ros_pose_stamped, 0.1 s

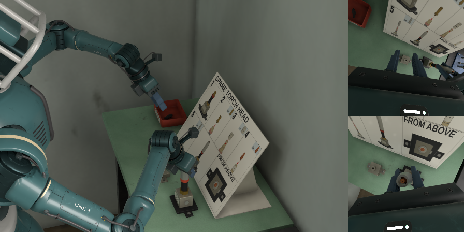R 548 3 130, 43 31 -85, 58 -81 0, 26. L 520 233 229, 48 -9 -87, 19 -96 21, 32. Base. Camera 147 -1245 1239, 23 79 -57, 97 -26 2
right_pose: {position: {x: 0.5483, y: 0.0029, z: 0.1297}, orientation: {x: -0.914, y: -0.295, z: -0.265, w: 0.084}}
right_gripper: {position: 0.0263}
left_pose: {position: {x: 0.5196, y: 0.2328, z: 0.2293}, orientation: {x: 0.960, y: 0.121, z: 0.239, w: 0.079}}
left_gripper: {position: 0.0320}
base: {forward: 0.0000, left: 0.0000, turn_left: 0.000}

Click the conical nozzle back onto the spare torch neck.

right_pose: {position: {x: 0.5483, y: 0.0029, z: 0.1337}, orientation: {x: -0.915, y: -0.295, z: -0.264, w: 0.084}}
right_gripper: {position: 0.0000}
left_pose: {position: {x: 0.5197, y: 0.2328, z: 0.2299}, orientation: {x: 0.960, y: 0.121, z: 0.239, w: 0.079}}
base: {forward: -0.0002, left: 0.0002, turn_left: 0.000}
